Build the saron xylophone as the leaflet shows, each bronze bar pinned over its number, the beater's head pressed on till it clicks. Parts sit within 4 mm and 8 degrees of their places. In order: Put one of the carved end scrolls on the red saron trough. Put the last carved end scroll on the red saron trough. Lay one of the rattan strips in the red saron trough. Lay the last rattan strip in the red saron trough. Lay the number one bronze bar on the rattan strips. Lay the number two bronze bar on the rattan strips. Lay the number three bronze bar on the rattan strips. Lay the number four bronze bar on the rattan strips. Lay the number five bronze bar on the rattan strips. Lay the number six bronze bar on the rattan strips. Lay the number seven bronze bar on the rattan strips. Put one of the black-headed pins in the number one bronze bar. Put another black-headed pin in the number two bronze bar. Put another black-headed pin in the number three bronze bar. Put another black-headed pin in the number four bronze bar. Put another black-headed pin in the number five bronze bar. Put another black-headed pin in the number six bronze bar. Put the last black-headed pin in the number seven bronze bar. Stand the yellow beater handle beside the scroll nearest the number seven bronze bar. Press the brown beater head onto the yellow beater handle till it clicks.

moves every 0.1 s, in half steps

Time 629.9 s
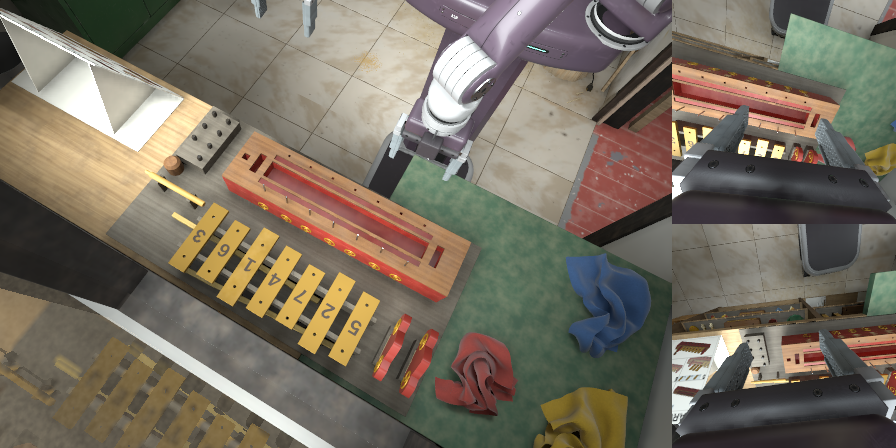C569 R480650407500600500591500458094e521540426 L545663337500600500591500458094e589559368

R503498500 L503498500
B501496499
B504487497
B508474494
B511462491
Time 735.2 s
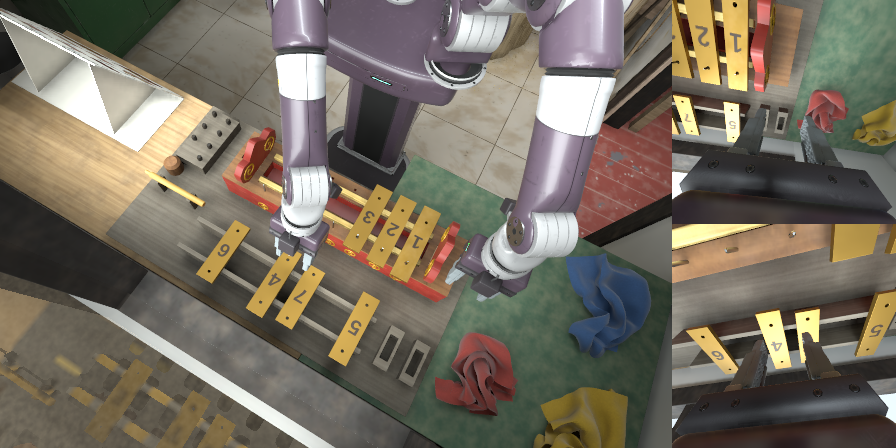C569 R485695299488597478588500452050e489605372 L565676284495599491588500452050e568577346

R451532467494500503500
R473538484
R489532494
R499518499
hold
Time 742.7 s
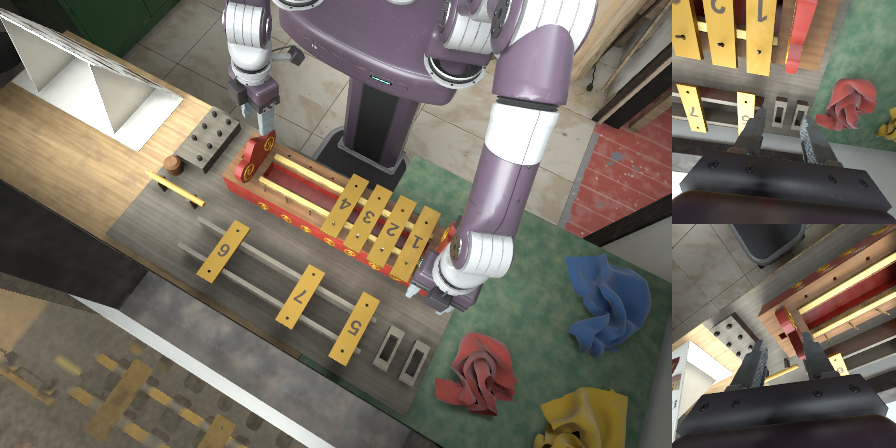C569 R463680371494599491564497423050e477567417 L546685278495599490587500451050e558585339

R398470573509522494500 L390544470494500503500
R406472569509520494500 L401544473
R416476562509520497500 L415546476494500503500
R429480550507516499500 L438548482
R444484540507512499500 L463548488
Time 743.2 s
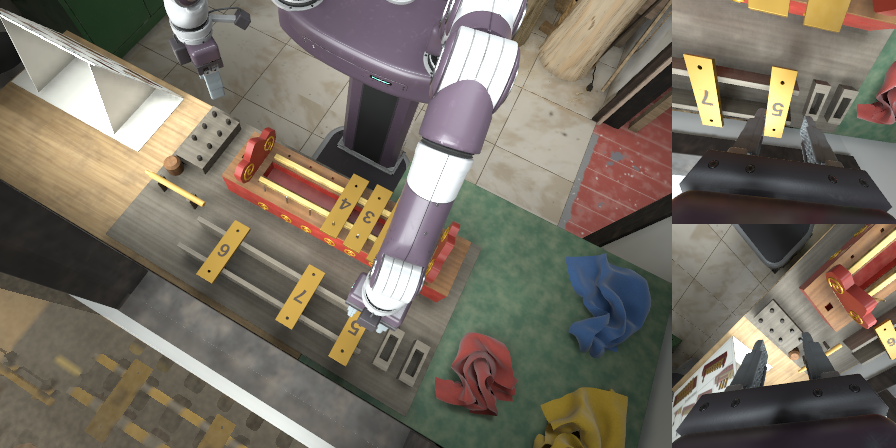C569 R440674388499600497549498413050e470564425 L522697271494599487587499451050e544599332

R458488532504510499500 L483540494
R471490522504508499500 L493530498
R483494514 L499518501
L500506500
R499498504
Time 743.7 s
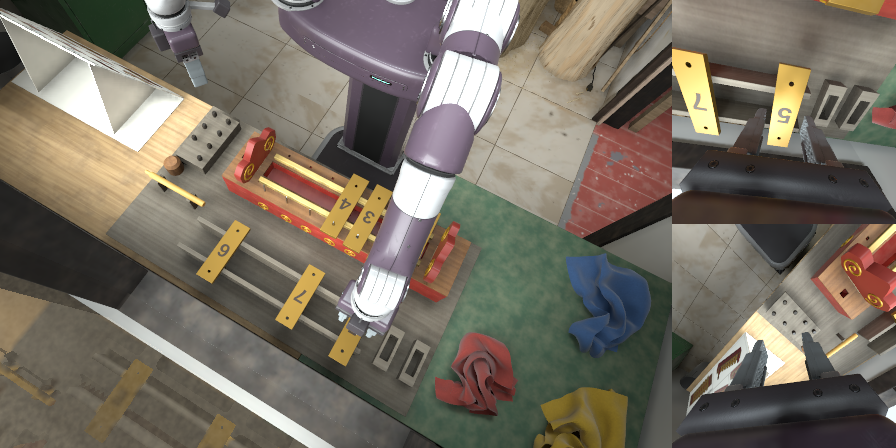C569 R433672393501600500545500410050e467564427 L520705270494599487587499451050e542605330

hold
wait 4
R503500500
hold
hold
hold
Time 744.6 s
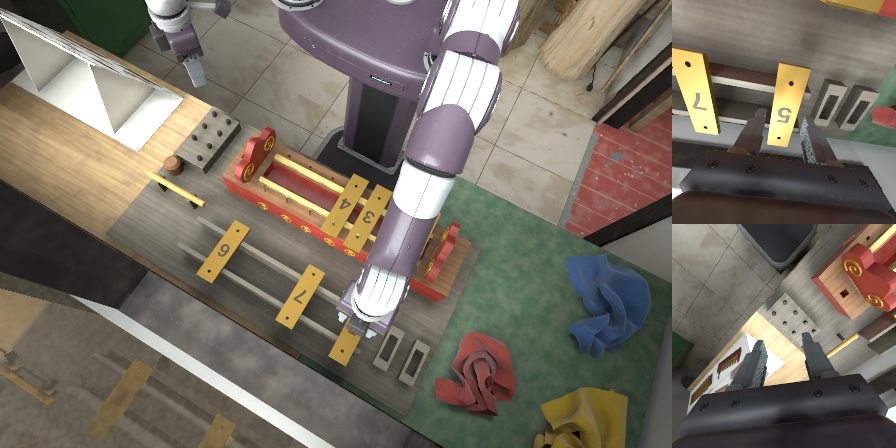C569 R433672392500600500545500410050e467564426 L520705270493599487587499451050e542605330

L501510501
L501522499
L500528497
L499526496499500501500
L499522499
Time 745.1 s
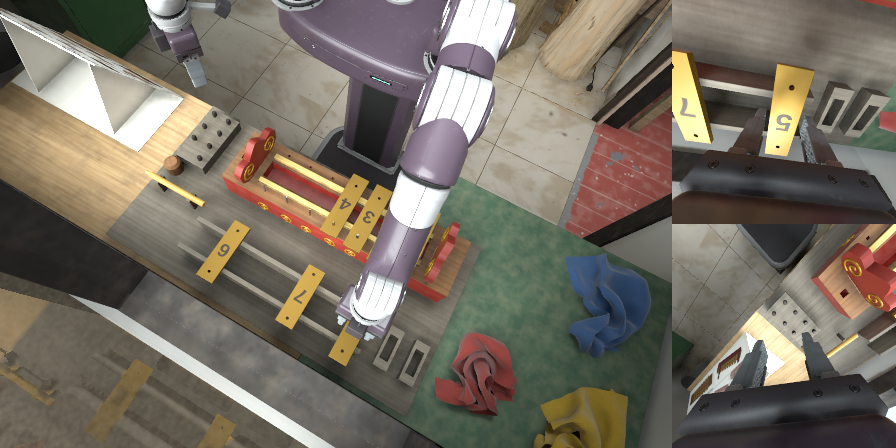C569 R433672392500600500545500410050e467564426 L520711269493599487587499451050e542609329

L500514500
L500506500
hold
L501498501
hold
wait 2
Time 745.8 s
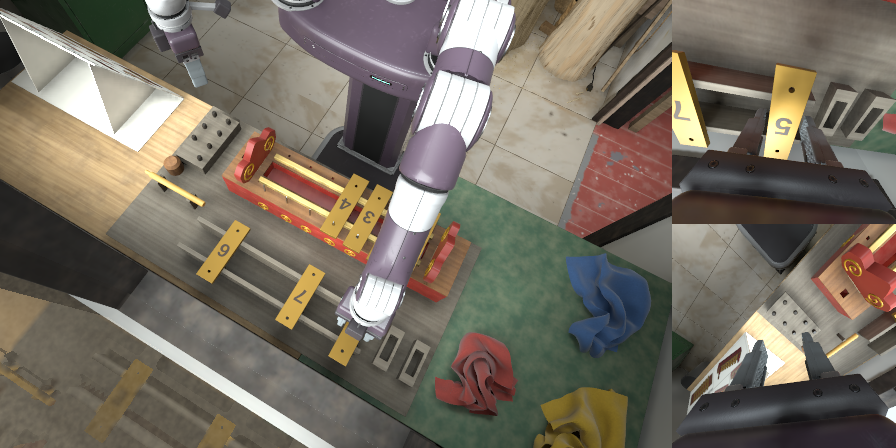C569 R433672392500600500545500410050e467564426 L520712269493599486587499451050e542611328

L501498501500500503460
L501498501500500503460
L501498501500500500461
hold
L500488503
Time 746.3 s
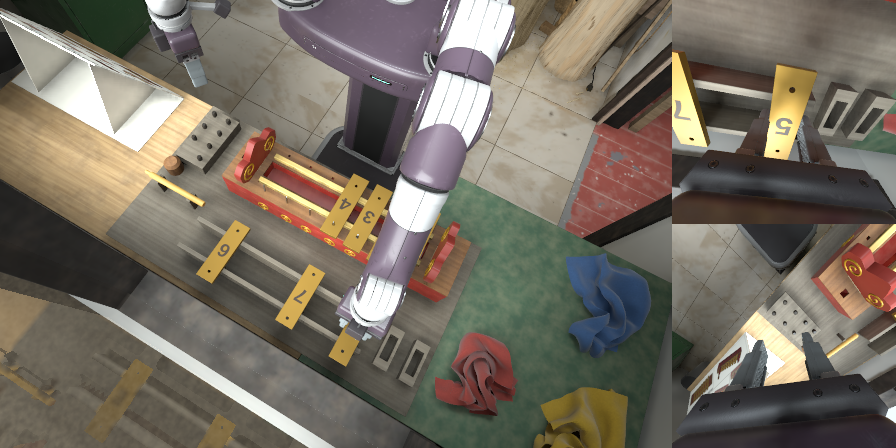C569 R433672392500600500545500410050e467564426 L520712269492599486587500451040e542611328

L501468504
L504440510
L511416526
L506418550
L492440578
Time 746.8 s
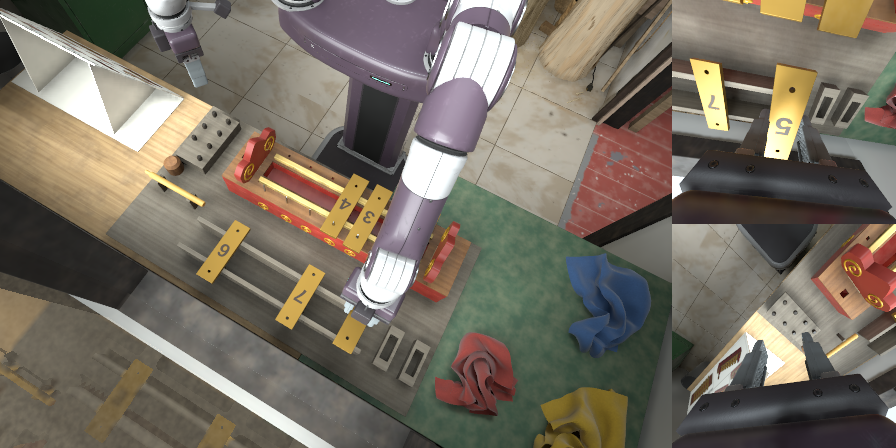C569 R433672392500600500545500410050e467564427 L521697276492599486587500451040e544597334

L476468601
L466486617501500499500
L460496628
L458498630
L461498630
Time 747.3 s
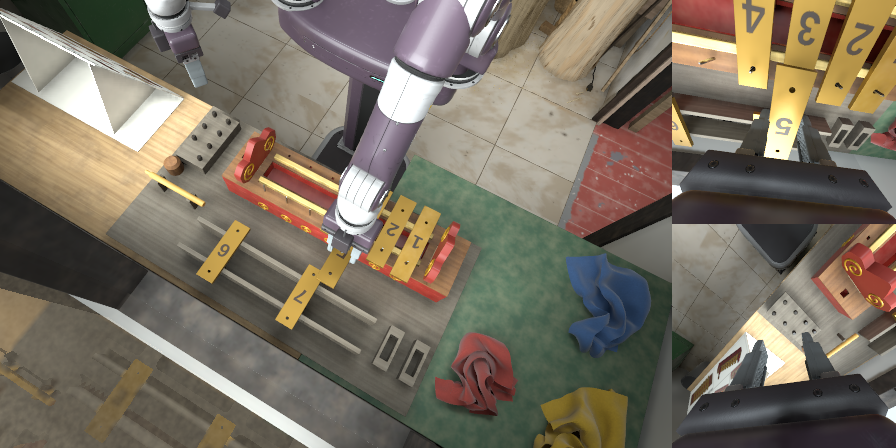C569 R433672392500600500545500410050e467564426 L511695307493599486587499452040e539583350

Re499502499 L463498628501498499500e469468558
L464498621
L466498608
L472500592
L478500575
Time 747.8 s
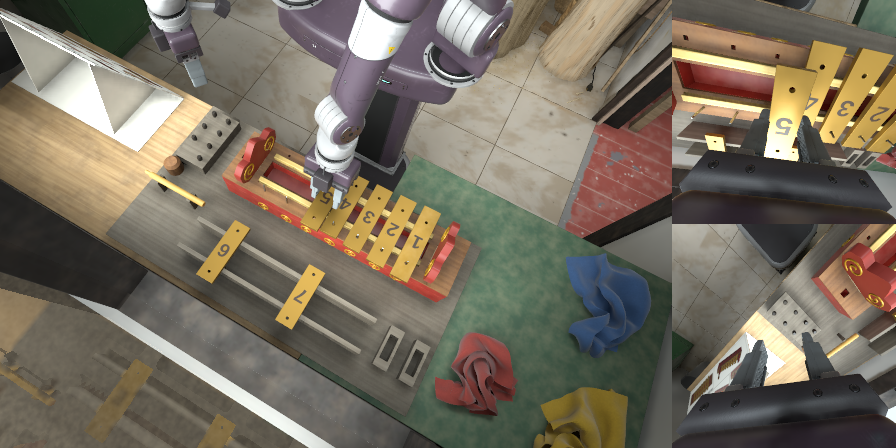C569 R433672392500600500545500410050e467564426 L503695335494599486588499452040e532577365

L484504552
L492512530
L498512513
hold
hold
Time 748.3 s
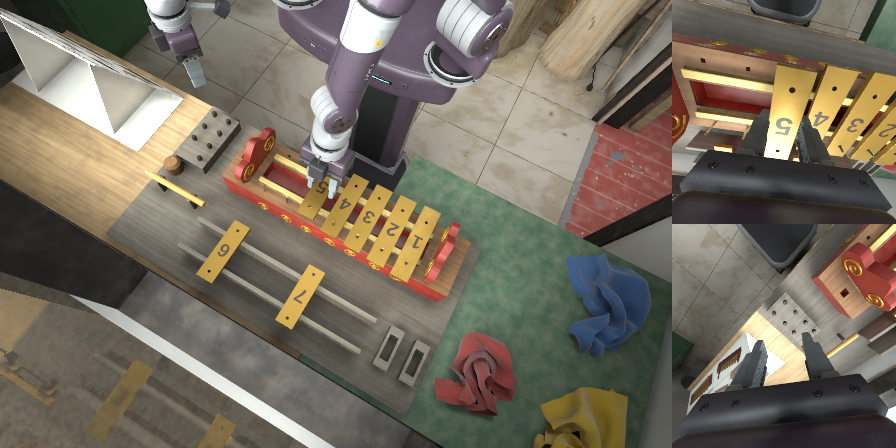C569 R433672392500600500545500410050e467565426 L501698341493599487588499452040e530578368

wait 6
L503496500
hold
hold
hold
L501504501
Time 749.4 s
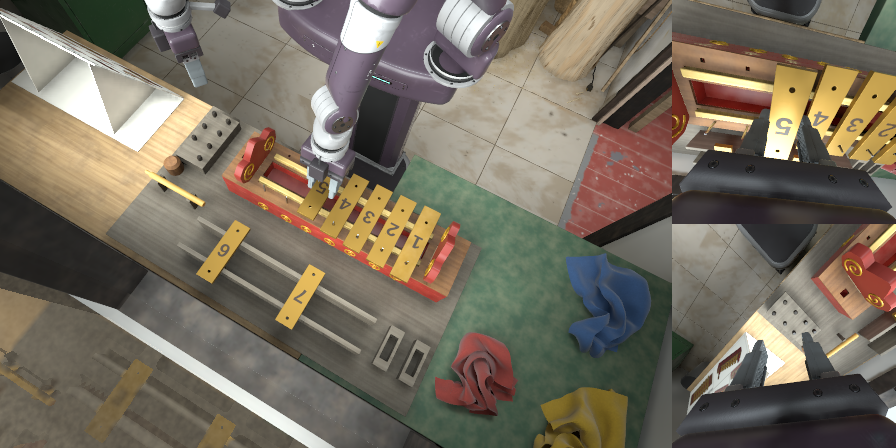C569 R433672392500600500545500410050e467564426 L501698340493599487588499452040e530578368

L501512501500498503500
L501518501
L501520501
L501520501
L501516501
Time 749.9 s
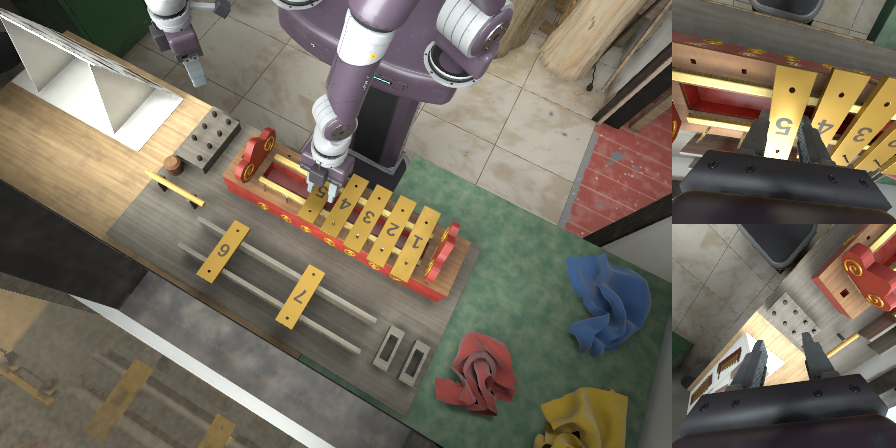C569 R433672392500600500545500410050e467564426 L501703340492599487588501453040e527582366

L503508503
hold
hold
hold
L501498501500500500514
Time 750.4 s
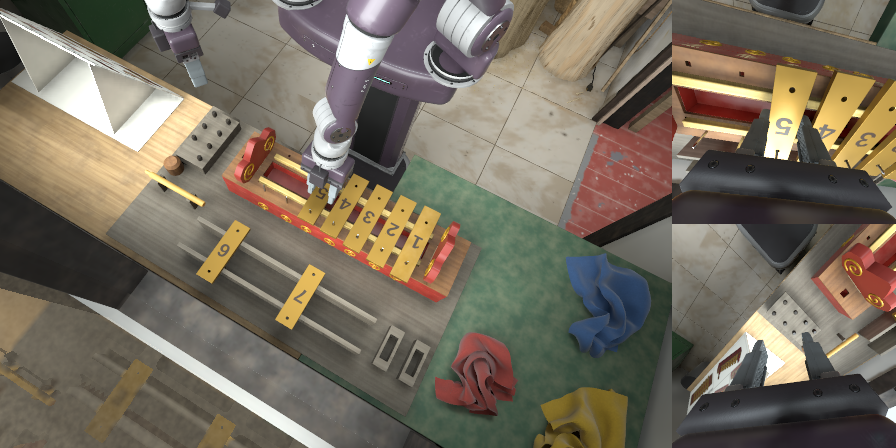C569 R433672392500600500545500410050e467564426 L501705341492599487588501453040e527583366

L501498501500500500510
hold
L503500500
L503496500
L504480504
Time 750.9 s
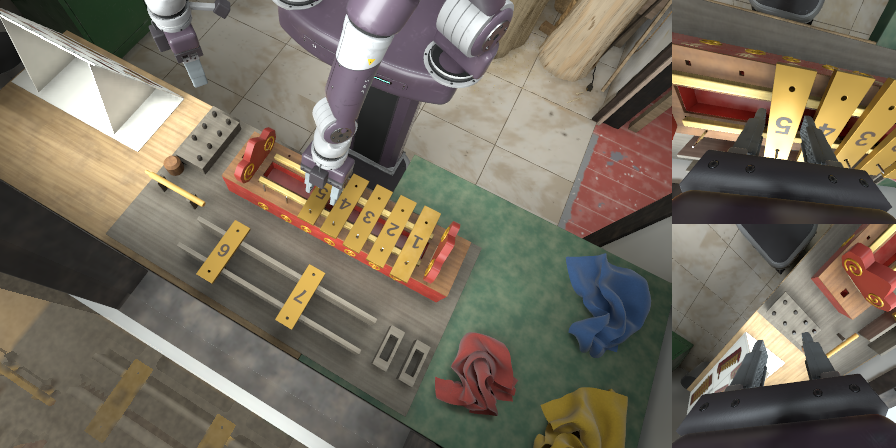C569 R433672392500600500545500410050e467565426 L501704340492599487588501453050e527583366

L503462506
L487456498
L468464484
L440480464499502501500
L415492446
